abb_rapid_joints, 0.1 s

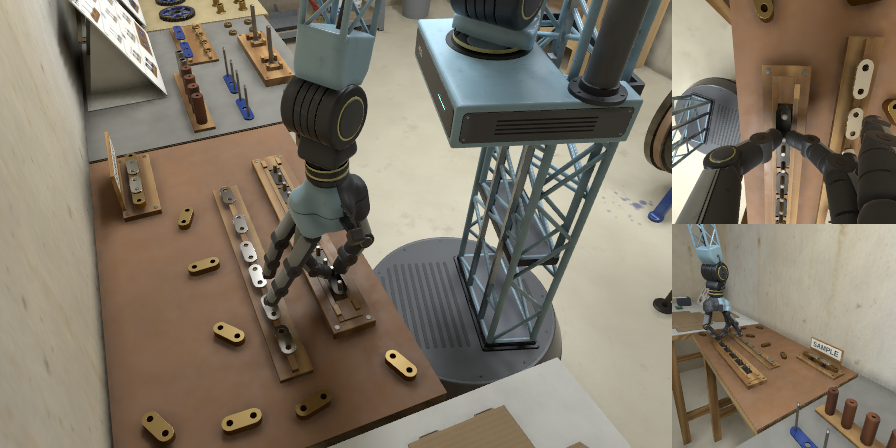R joints -45 32 4 129 -1 19 32, 379 375 58, -2 2 -100, 96 30 -2, 3, tips 0 -14 175, 30 108 171, 0 12 177, -30 96 176. Torso joints 536. Camera 404 949 672, -4 -74 -67, -100 6 -1
MoveAbsJ [-45.4,32.1,3.7,129.0,-0.7,18.9,32.0], vmax, fine, tool0;
g_MoveTo 2.6;
Set_thumb [0.0,-14.2,175.3];
Set_index [30.3,107.7,170.5];
Set_middle [0.0,11.7,177.3];
Set_ring [-30.3,95.7,176.1];
Set_torso [536.4];

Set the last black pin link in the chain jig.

MoveAbsJ [-45.7,32.9,3.3,128.8,-0.8,18.5,32.2], vmax, fine, tool0;
g_MoveTo 0.0;
Set_thumb [0.0,-6.5,172.3];
Set_index [30.3,108.1,169.8];
Set_middle [0.0,-2.2,171.4];
Set_ring [-30.3,95.6,176.2];
